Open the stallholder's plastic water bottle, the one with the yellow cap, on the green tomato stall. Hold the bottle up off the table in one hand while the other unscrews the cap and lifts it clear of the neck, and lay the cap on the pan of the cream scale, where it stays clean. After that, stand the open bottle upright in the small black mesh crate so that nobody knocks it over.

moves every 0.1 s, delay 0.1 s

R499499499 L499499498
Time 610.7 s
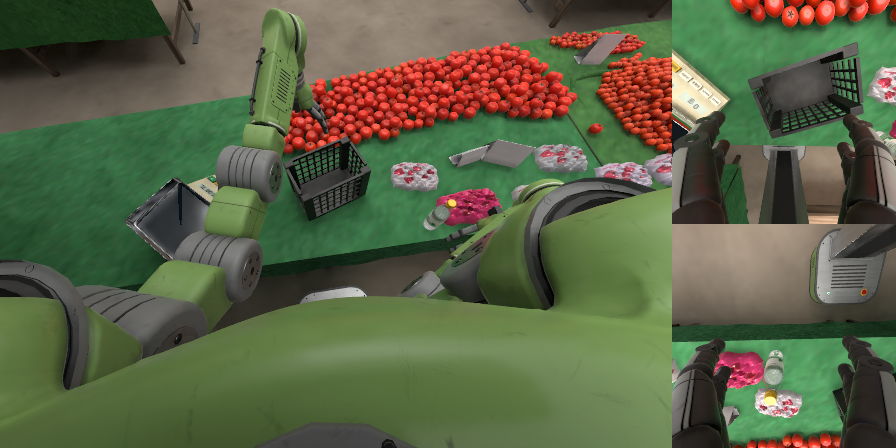C569 R604661298500600500401500486126t518426647i518574647m482574647r482426647e544615252 L474636383500600500599500514126t518574647i518426647m482426647r482574647e461589308

R499501499 L499501498
R499507499e500508500 L499507499e500507501
R500515499e500516500 L499515499e500515501
R499521499e500522500 L499521499e500521501
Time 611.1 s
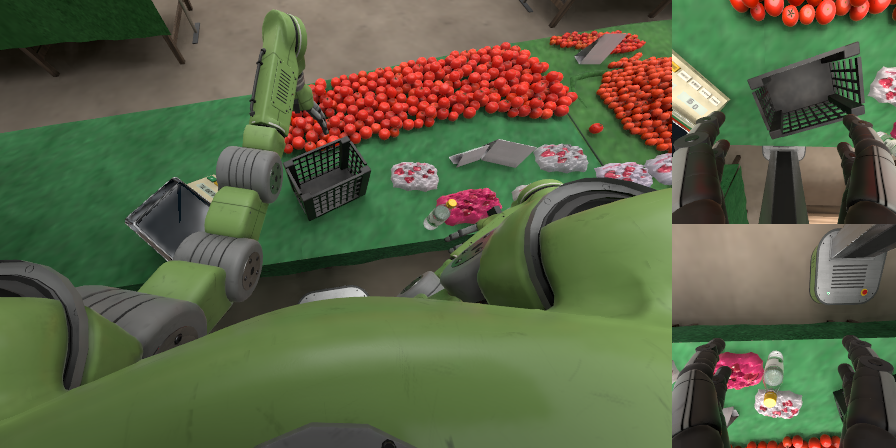C569 R604662298500600500401500486126t518426647i518574647m482574647r482426647e544615252 L474637383500600500599500514126t518574647i518426647m482426647r482574647e461588309

R499526499e500525500 L499525499e500525500
R499527499e500526500 L499527499e500526500
R500524499e500524500 L499524498e500524500
R500520498e500522500 L500520498e500521500
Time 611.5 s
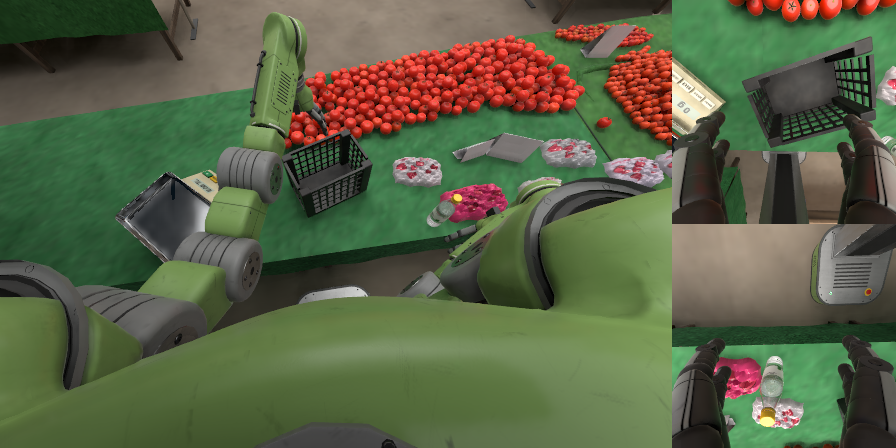C569 R604663298500600500401500486126t518426647i518574647m482574647r482426647e544615252 L474638383500600500599500514126t518574647i518426647m482426647r482574647e461589308

R499521498e500522500 L500520498e500521501
R499522499e500522500 L499522499e500522501
R499521499e500522500 L499521499e500522501
R499520499e500522500 L499520499e500521501
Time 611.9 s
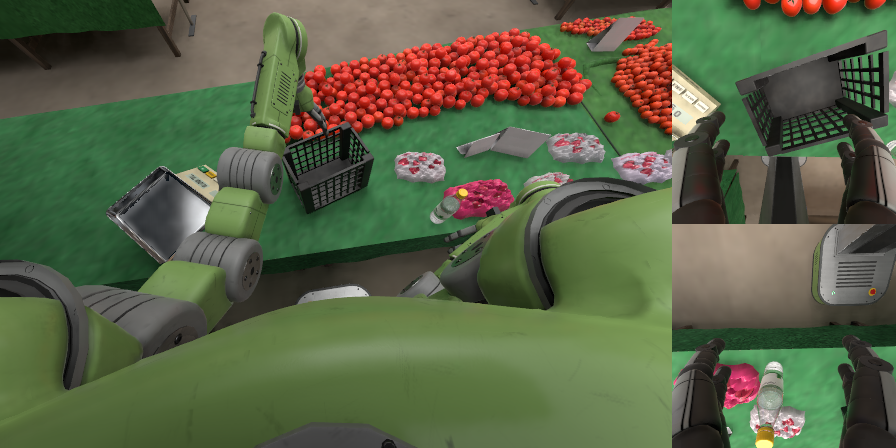C569 R604663298500600500401500486126t518426647i518574647m482574647r482426647e544616252 L474638383500600500599500514126t518574647i518426647m482426647r482574647e461590309

R499519499e500522500 L499519499e500521500
R499516499e501519501 L499516498e500518501
R500508499e501512501 L499508498e500511501
R500502499
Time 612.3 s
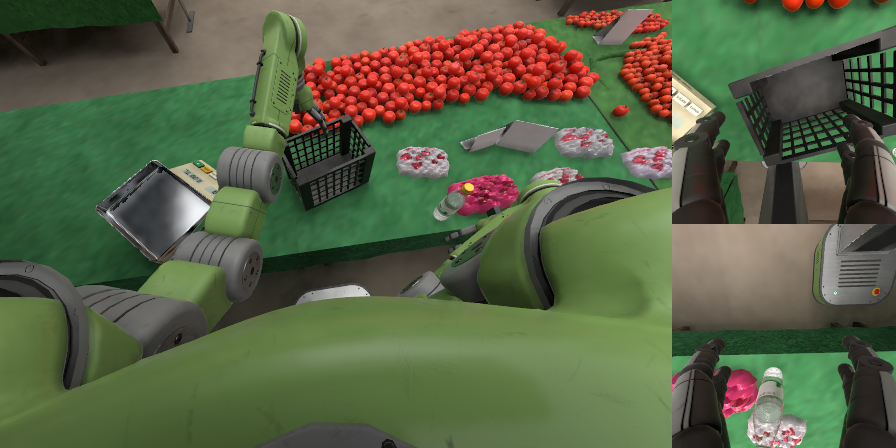C569 R604662298500600500401500486126t518426647i518574647m482574647r482426647e544615252 L474637383500600500599500514126t518574647i518426647m482426647r482574647e461589308

hold
hold
hold
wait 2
Re502510501 Le500499501
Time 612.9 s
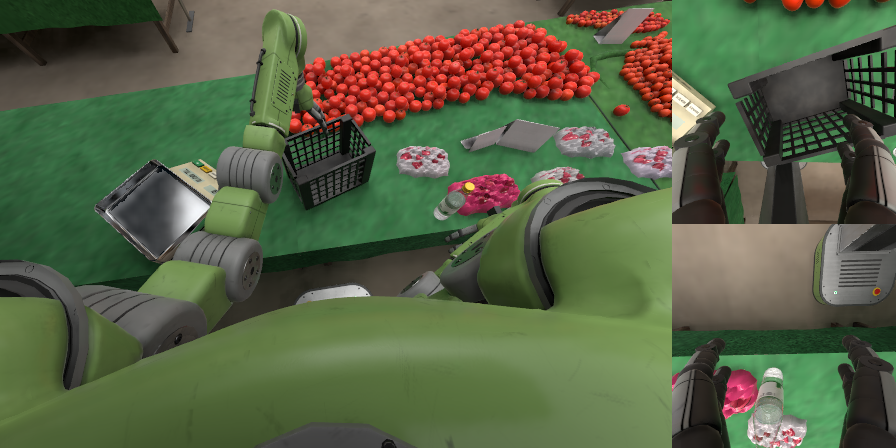C569 R604662298500600500401500486126t518426647i518574647m482574647r482426647e545616252 L474637383500600500599500514126t518574647i518426647m482426647r482574647e461590309

hold
Rt500502500i500499500m500499500r500501500
R499498500501501499500t500507500i500493500m500493500r500507500
R498498502503503499500t500512500i500488500m500488500r500512500
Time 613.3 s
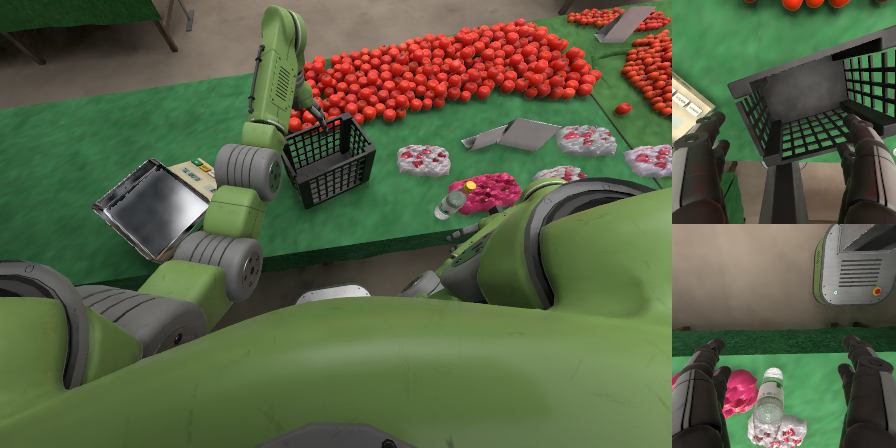C569 R604660298500600500401500486126t518427647i518574647m482574647r482426647e545617252 L474635383500600500599500514126t518574647i518426647m482426647r482574647e461588309

R497496505506506498500t500511500i500489500m500489500r500511500
R496495508508510497500t500509499i500490499m500490499r500510499 L499500499
R495494510510512495500t500506500i500489500m500489500r500511500
R494494512512514495500t500505500i500496500m500496500r500504500
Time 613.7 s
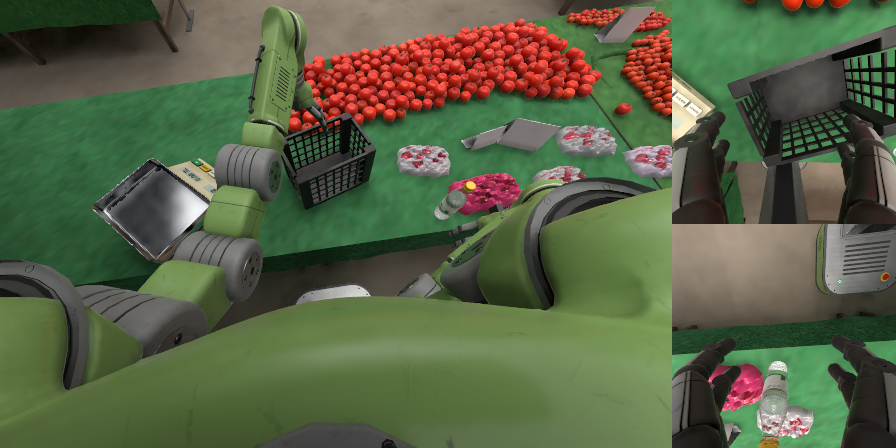C569 R604659300503600507400504494105t518440647i518560647m482560647r482440647e543619251 L474635383500600500599500514126t518574647i518426647m482426647r482574647e461588309

R494493513512514495500t500505500i500495500m500495500r500505500
R494493513512514495500t500499500i500496500m500496500r500504500
R494493513513514494500t500508501i500478499m500478499r500522499
R494494513513514495500t500499500i500499500m500499500r500501500
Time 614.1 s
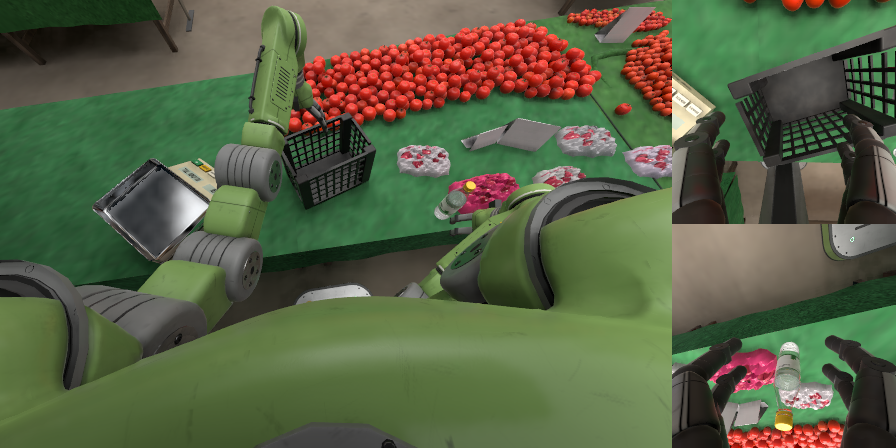C569 R602657307514597521402511516092t518445647i518553647m482553647r482447647e539625247 L474635383500600500599500514126t518574647i518426647m482426647r482574647e461588309

R494494513512514495500t500506500i500495500m500495500r500505500
R494494513512515495500t500500499i500510500m500510500r500490500
R494493513513515494500
R500499499500500500500
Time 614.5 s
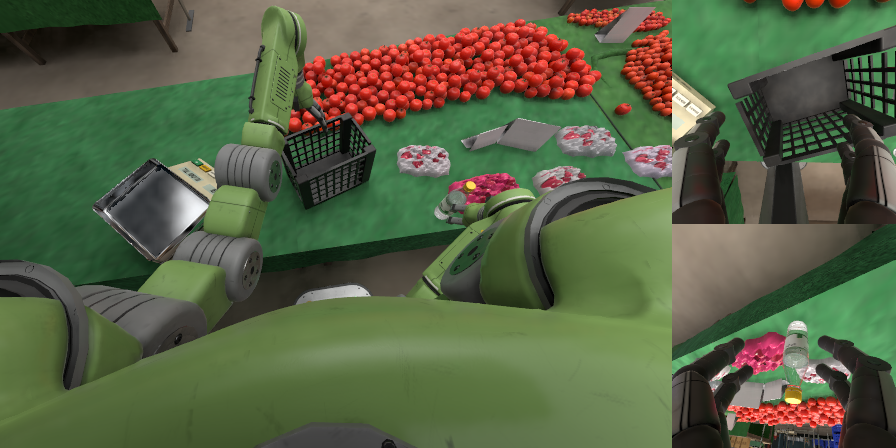C569 R600655312526591532407514535082t518448647i518546647m482546647r482454647e534629241 L474635383500600500599500514126t518574647i518426647m482426647r482574647e461588309

R502502493t500499500
hold
hold
hold
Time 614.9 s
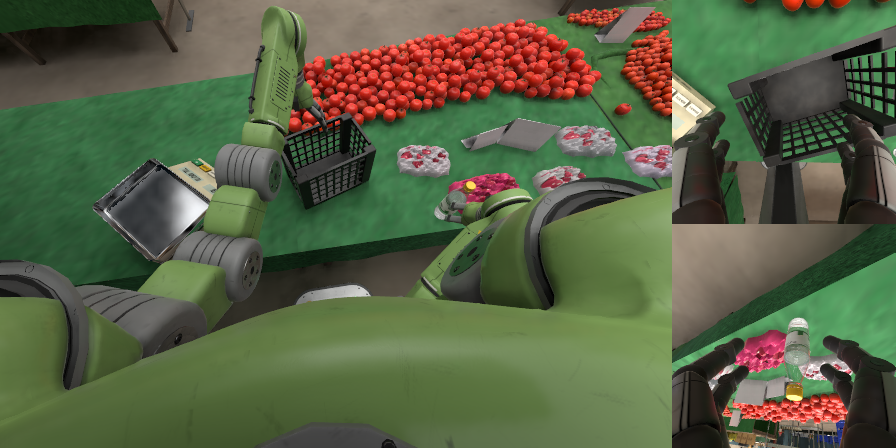C569 R600654313528590533408514538088t518448647i518552647m482552647r482448647e535629241 L474635383500600500599500514126t518574647i518426647m482426647r482574647e461588309

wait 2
Re501506501
hold
R499500500500501500500 Lt500494500i500506500m500506500r500494500
R498499502501503500500 Lt500489500i500511500m500511500r500489500
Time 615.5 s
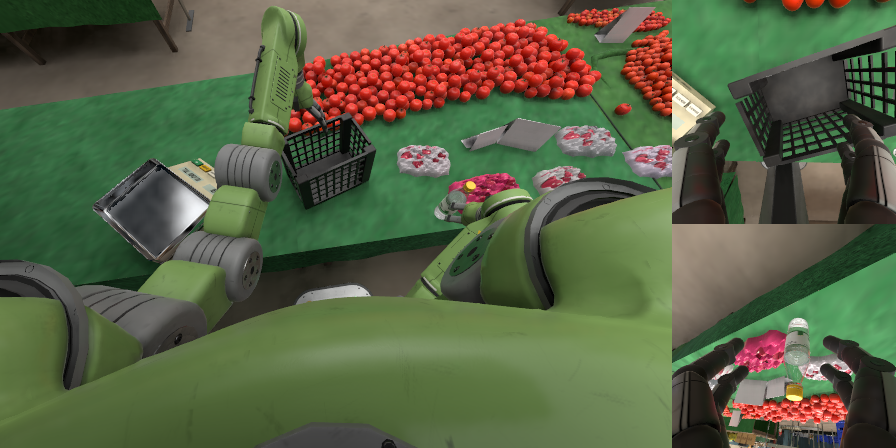C569 R600654313527590533408514538088t518448647i518552647m482552647r482448647e535630241 L474635383500600500599500514126t518574647i518426647m482426647r482574647e461588309

R496500506502507500500 Lt500488500i500512500m500512500r500488500
R499499499500500500500 Lt500491500i500511500m500511500r500489500
Lt500493500i500511500m500511500r500489500
R501499496 Lt500495500i500511500m500511500r500489500
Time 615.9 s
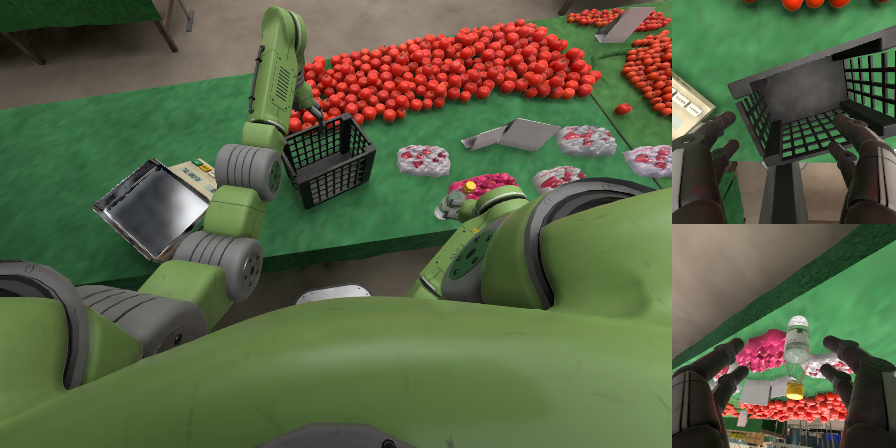C569 R600654314529590533410514542088t518448647i518552647m482552647r482448647e535630241 L474635383500600500599500514106t518561647i518439647m482439647r482561647e461588309

Lt500495500i500510500m500510500r500490500
Lt500494500i500504500m500504500r500496500
Lt500493500i500503500m500503500r500497500
Lt500498500i500509500m500509500r500491500
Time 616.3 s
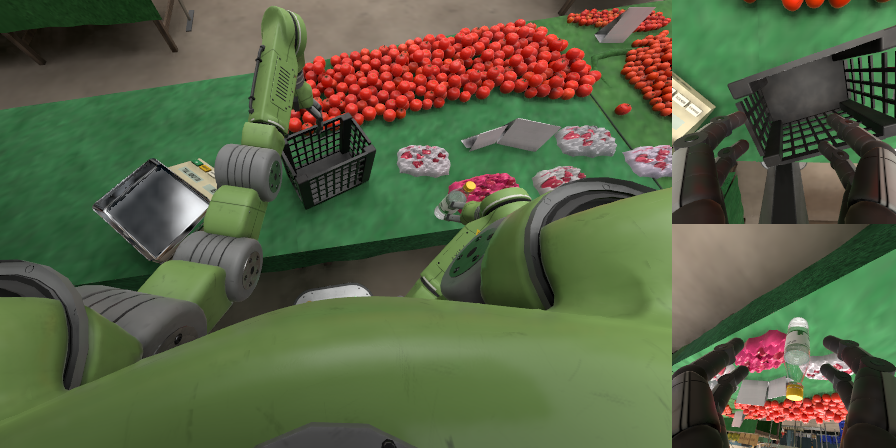C569 R600654313528590533409514540088t518448647i518552647m482552647r482448647e535630241 L474635383500600500599500514088t518554647i518450647m482450647r482550647e461588309

Lt500503500i500500499m500500499r500500499
Lt500498500i500500499m500500499r500500499
Lt500496500i500497500m500497500r500503500
Re502503501
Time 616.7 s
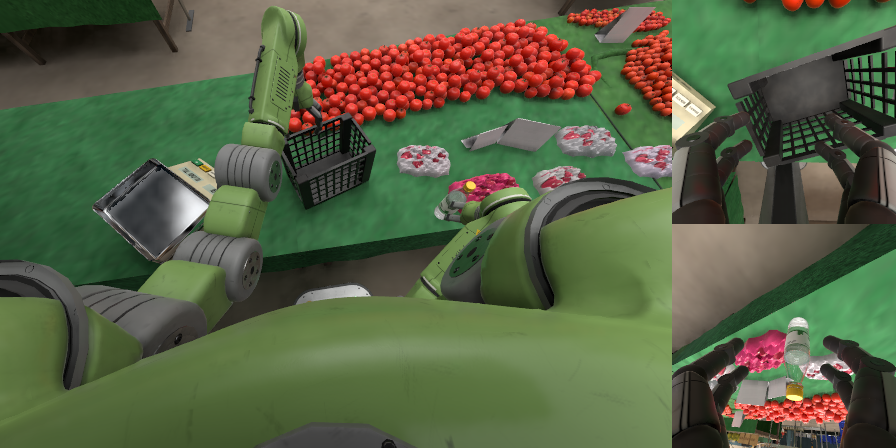C569 R600654313528590533409514540088t518448647i518552647m482552647r482448647e535630241 L474635383500600500599500514084t518553647i518453646m482453646r482547646e461588309

hold
hold
hold
hold
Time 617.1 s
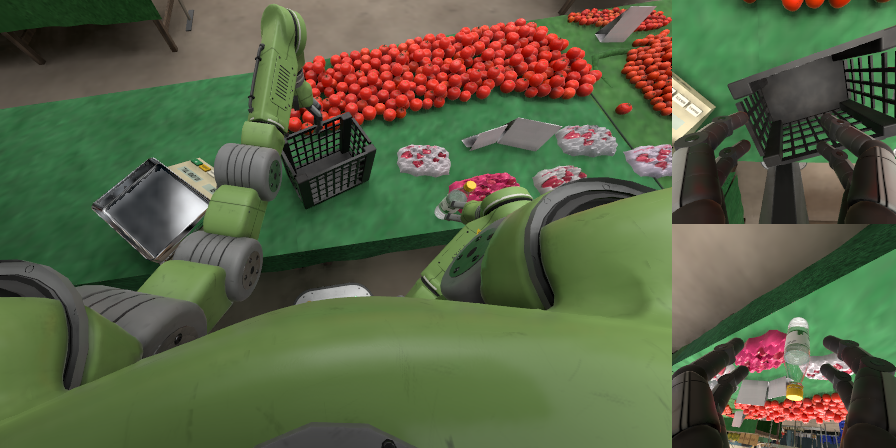C569 R600654313528590533409514540088t518448647i518552647m482552647r482448647e535630241 L474635383500600500599500514081t518548647i518452647m482452647r482548647e461588309

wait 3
R501503503501502501500t500498500i500502500m500502500r500498500
R503507507502504503500
R505514514503507505500
R506519519505511506500t500502500i500498500m500498500r500502500
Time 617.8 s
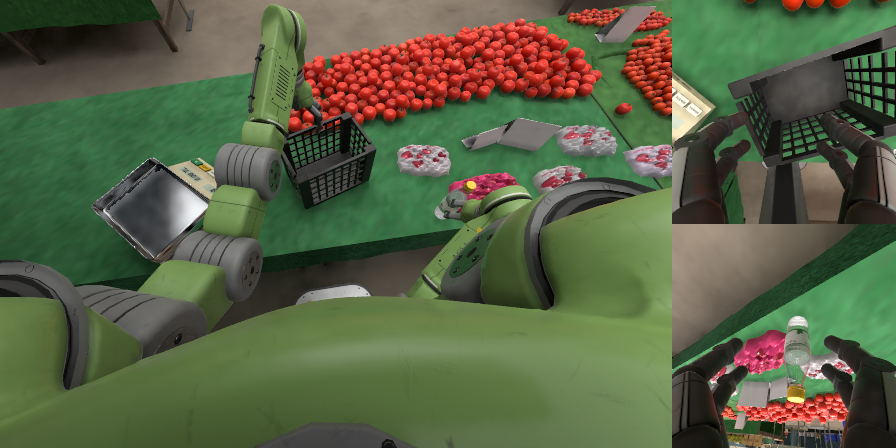C569 R601656316527590533410511543091t518446647i518553647m482553647r482447647e536631242 L474635383500600500599500514080t518548647i518452647m482452647r482548647e461588309

R503520522506514505500t500507500i500493500m500493500r500507500
R498518521506516503500t500503500i500498500m500498500r500502500
R491515518506517499500t500505500i500493500m500493500r500507500
R485512514506518496500t500498500i500502500m500502500r500498500
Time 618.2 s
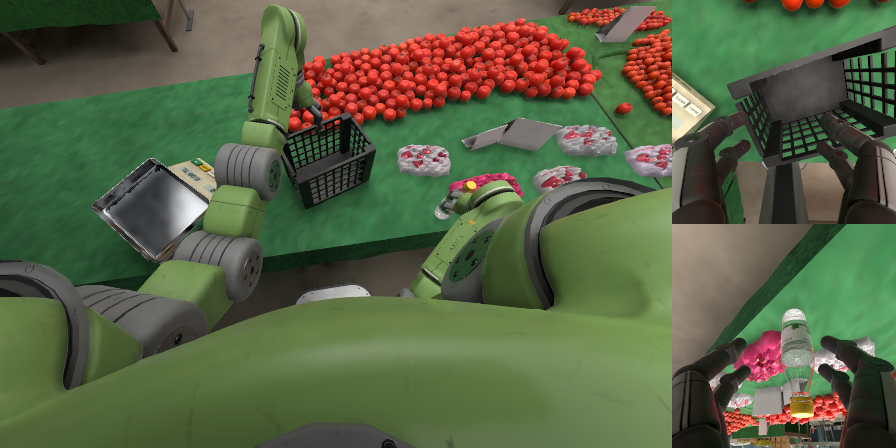C569 R601664325528590534421502561083t518451647i518549647m482549647r482451647e540634245 L474635383500600500599500514080t518548647i518452647m482452647r482548647e461588308

R482510512506518495500
R483509512507517495500t500499500i500501500m500501500r500499500
R488510512507514493500t500501500
R494512512508511491500i500499500m500499500
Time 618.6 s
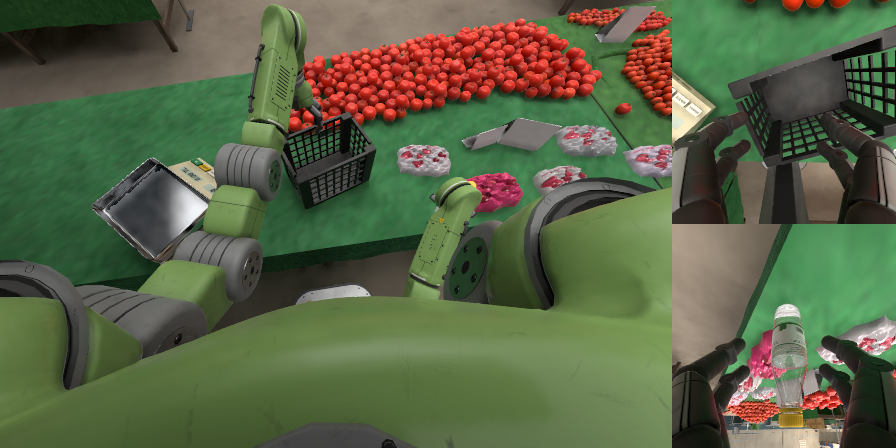C569 R596669331543584532439501579084t518450647i518550647m482550647r482450647e541636241 L474635383500600500599500514080t518548647i518452647m482452647r482548647e461588309

R503514512510507489500
R511516512511504487500
R516517511510502486500
R518518511509500487500
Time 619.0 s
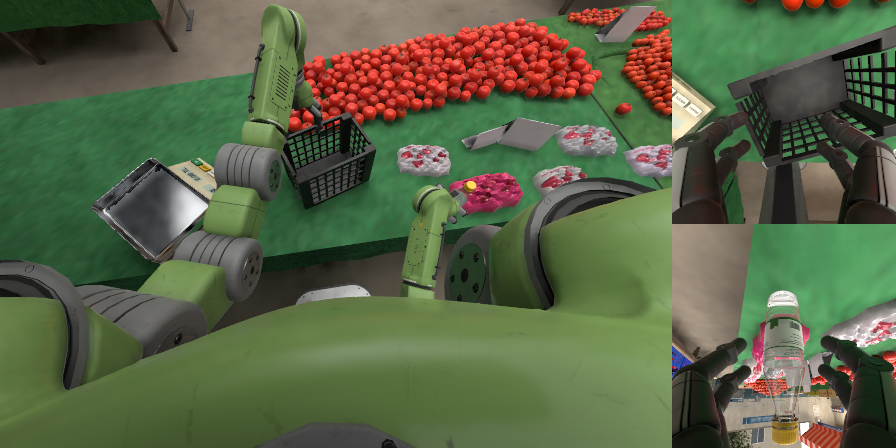C569 R598675336560571537447500585082t518451647i518549647m482549647r482451647e543638238 L474635383500600500599500514080t518548647i518452647m482452647r482548647e461588309

R517518510506499491500
R515516508504499494500
R511511506
R507507503
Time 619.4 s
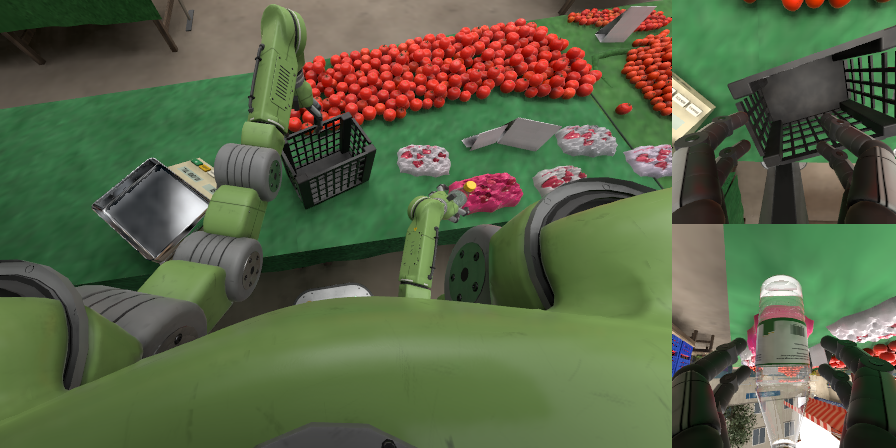C569 R605681341567560543446500584082t518451647i518549647m482549647r482451647e543639239 L474635383500600500599500514080t518548647i518452647m482452647r482548647e461588309

R503503501
hold
hold
R500499498t500502500i500498500m500498500r500502500
Rt500507500i500492500m500492500r500508500
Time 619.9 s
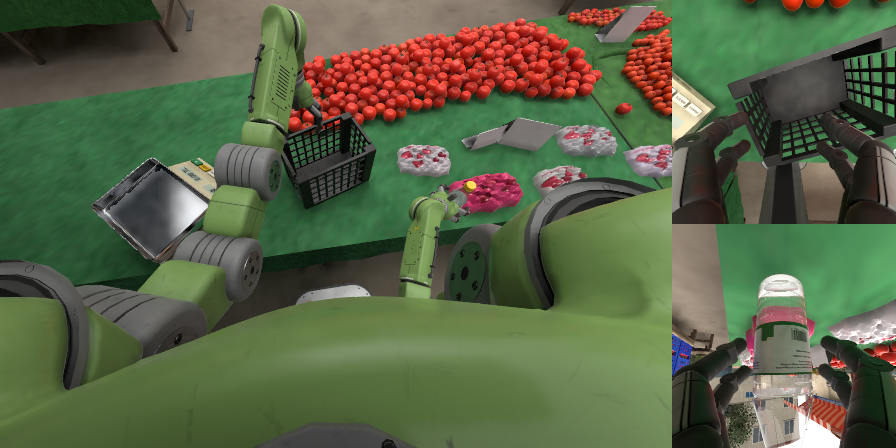C569 R607683342567560543446500584082t518451647i518549647m482549647r482451647e543640241 L474635383500600500599500514080t518548647i518452647m482452647r482548647e461588309

Rt500511500i500488500m500488500r500512500
Rt500510500i500488500m500488500r500512500
Rt500508500i500488500m500488500r500512500
Rt500510500i500488500m500488500r500512500
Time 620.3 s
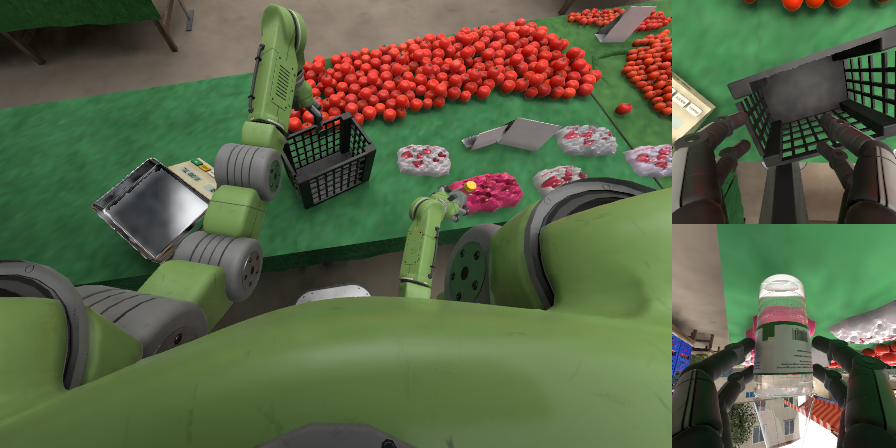C569 R607683341567560543446500584060t518462647i518538647m482538647r482462647e543640240 L474635383500600500599500514080t518548647i518452647m482452647r482548647e461588309

Rt500508500i500493500m500489500r500500499
Rt500513497i500481495m500482495r500520495
Rt500526491i500462485m500463485r500539485
Rt500537485i500449475m500450475r500553475
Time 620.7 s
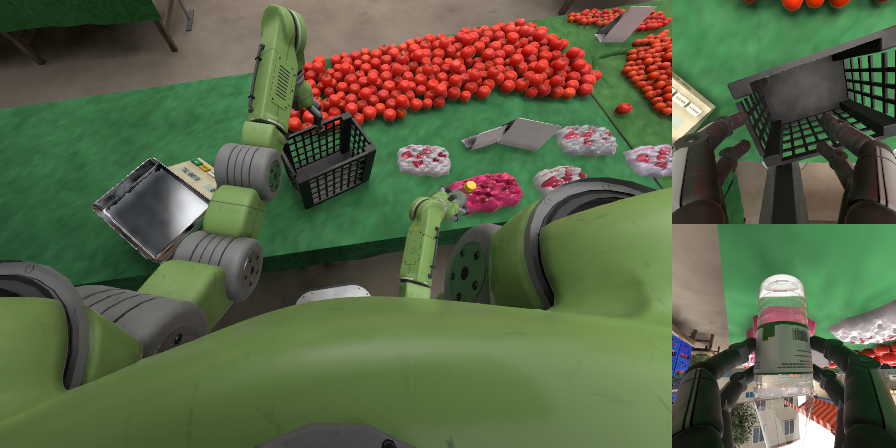C569 R607683341567560543446500584054t518464647i518534647m482533647r482464646e543640240 L474635383500600500599500514080t518548647i518452647m482452647r482548647e461588309

Rm500452476
Ri500451476
Rr500550476
hold
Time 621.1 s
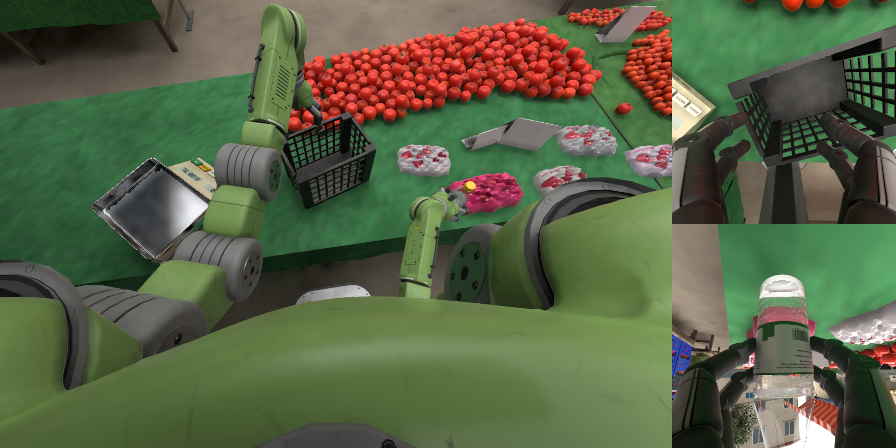C569 R607683341567560543446500584052t519466646i518533646m482532646r482466646e543640240 L474635383500600500599500514080t518548647i518452647m482452647r482548647e461588309

hold
hold
hold
R499498499
hold
